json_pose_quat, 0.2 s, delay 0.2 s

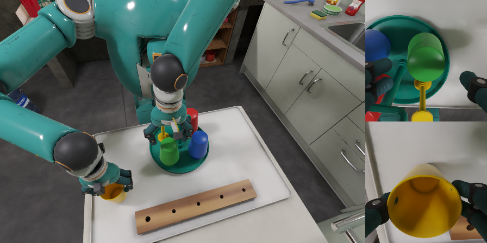R 482 -241 86, 0 2 -100, 0 100 2, 58, tips 0 -40 146, 12 35 146, -12 36 147. L 409 -53 172, 1 -2 -100, 0 -100 2, 74, tips 0 46 146, 12 -45 147, -12 -45 146. Base. Camera 683 -111 628, -57 20 -80, 28 96 4
{"right": {"position": [0.482, -0.241, 0.086], "rotation": [0.002, 0.001, 1.000, 0.008], "gripper": 0.058, "thumb": [0.000, -0.040, 0.146], "index": [0.012, 0.035, 0.146], "middle": [-0.012, 0.036, 0.147]}, "left": {"position": [0.409, -0.053, 0.172], "rotation": [0.011, 1.000, -0.001, 0.003], "gripper": 0.074, "thumb": [0.000, 0.046, 0.146], "index": [0.012, -0.045, 0.147], "middle": [-0.012, -0.045, 0.146]}, "base": [0.000, 0.000, 0.000]}

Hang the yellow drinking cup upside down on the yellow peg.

{"right": {"position": [0.473, -0.223, 0.137], "rotation": [-0.001, 0.002, 0.995, 0.099], "gripper": 0.043, "thumb": [0.000, -0.030, 0.145], "index": [0.012, 0.027, 0.146], "middle": [-0.012, 0.027, 0.146]}, "left": {"position": [0.408, -0.038, 0.194], "rotation": [0.135, 0.991, 0.000, 0.004], "gripper": 0.075, "thumb": [0.000, 0.047, 0.145], "middle": [-0.012, -0.046, 0.146]}}
